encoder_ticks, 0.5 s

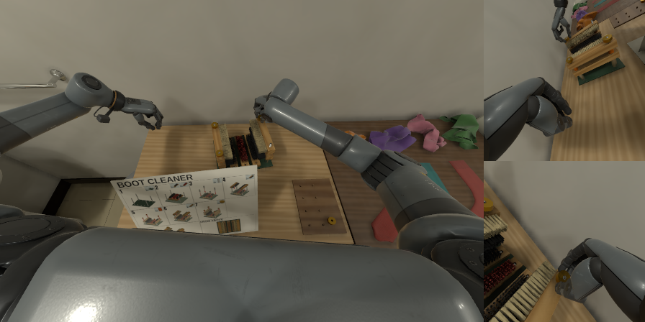R joints 47 34 -56 88 36 -58 36, 658 -42 156, 0 0 -100, 91 41 0, 19, tips 16 29 123, 25 63 125, 6 66 125, -13 40 63. L joints 32 85 -52 79 -50 52 106, 541 386 193, -1 1 -100, -58 82 2, 2, tips 17 -37 123, 24 -56 124, 6 -56 125, -13 -41 67. Torso joints 736. Base. Head 4 60. Camera 116 5 694, 50 3 -87, 7 -100 0
2585,2430,1411,3046,2461,1390,2462,19,16,29,123,25,63,125,6,66,125,-13,40,63,2412,3011,1453,2942,1477,2639,3255,2,17,-37,123,24,-56,124,6,-56,125,-13,-41,67,736,0,0,2048,2093,2731

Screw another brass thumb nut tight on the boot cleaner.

2570,2358,1421,3021,2287,1246,2731,4,22,64,107,23,44,118,6,47,117,-13,41,58,2413,3011,1453,2943,1476,2638,3257,2,16,-37,123,24,-56,124,6,-57,125,-13,-41,67,736,0,0,2048,2094,2731
